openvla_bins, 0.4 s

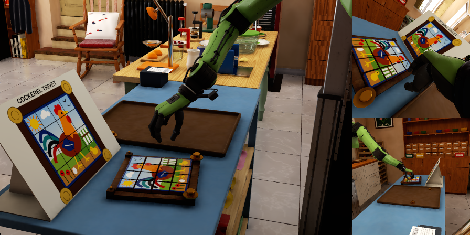R -32 60 1266, -14 93 35, -90 3 -44, 33, tips 15 23 124, 24 71 125, 7 71 125, -10 40 66. Base. Camera 605, 1 -93 -37

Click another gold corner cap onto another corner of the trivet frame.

109 99 209 139 150 127 87 128 128 128 128 128 128 128 128 128 128 128 128 128 128 128
